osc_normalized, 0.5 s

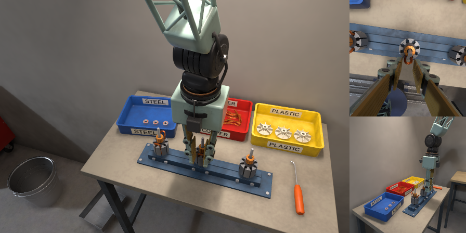R 648 -367 114, 0 0 -100, -31 -95 0, 28. Base. Camera 212 -343 701, 72 6 -69, 3 -100 -6

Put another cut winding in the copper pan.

[-0.001, -0.002, 0.022, 0.000, 0.000, 0.000, 1.00, 0.000, 0.000, 0.000]
